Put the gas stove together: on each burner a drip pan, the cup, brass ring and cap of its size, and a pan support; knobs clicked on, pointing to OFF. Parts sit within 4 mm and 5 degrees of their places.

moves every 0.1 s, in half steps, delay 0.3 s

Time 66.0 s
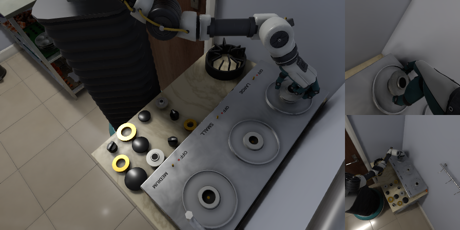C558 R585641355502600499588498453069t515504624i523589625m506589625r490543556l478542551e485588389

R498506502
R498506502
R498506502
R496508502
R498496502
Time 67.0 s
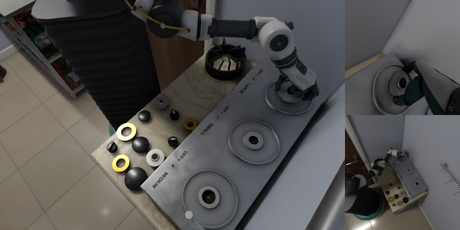C558 R586643355502600499588498453069t514504624i523588625m506588624r490543556l478542551e486586389

R498494502
R498490502
R496486502
R494484502
R494486504
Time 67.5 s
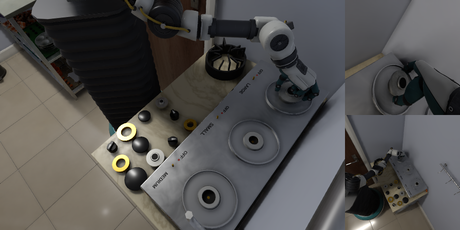C558 R586643355502600499588498453069t514504624i523588625m506588624r490543556l478542551e486587389

R496488504
hold
hold
hold
R496496502t502516499i500493500m500494500
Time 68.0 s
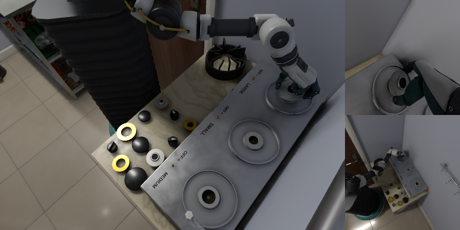C558 R585641355502600499588498453069t514504624i523588625m506588624r490543556l478542551e485588389

R496498502
R496502502
R496504502
R496506504
R496506504
R498506502
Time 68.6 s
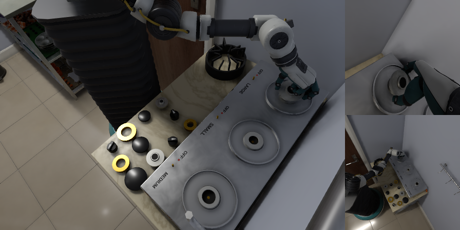C558 R585642356502600499588498453069t515505624i523589625m506589625r490543556l478542551e485588389

R498510502
R496494502
R496492504
hold
hold
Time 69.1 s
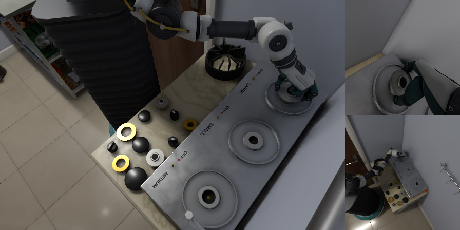C558 R585643355502600499588498453069t515505624i523589625m506589625r490543556l478542551e485587389

hold
hold
R496490502
R496486502
R496484502
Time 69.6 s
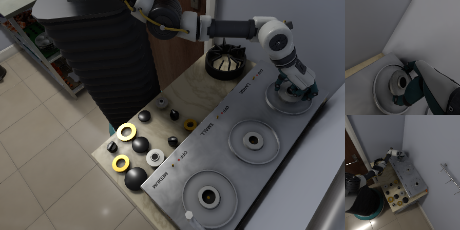C558 R585643356502600499588498453069t515505624i523589625m506589625r490543556l478542551e485588389

R496484502t500515500m500492500
hold
hold
hold
hold
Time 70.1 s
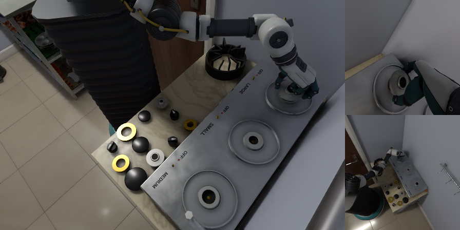C558 R585641356502600499588498453069t515505624i523589625m506589625r490543556l478542551e485588389

R502496502
R504500502
R502504502
R498506502
R496508502
R496506502
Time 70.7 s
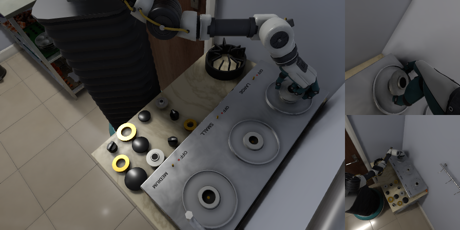C558 R585642356502600499588498453069t515505624i523589625m506589625r490543556l478542551e486587389

R496508502
R496512502
R498494502
hold
Rt500515499i500489500m500493499
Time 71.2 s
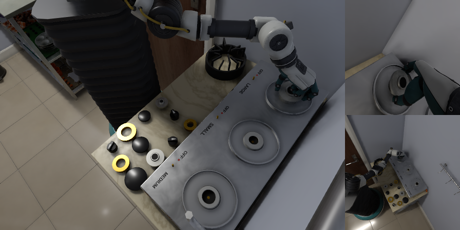C558 R586644356502600499588497453068t515505624i523588625m506589625r490543556l478542551e486586389

hold
hold
Rt502515499m500498500
R496496502t502509500i499494500m500499500
Rt500502500i500499500m500499500
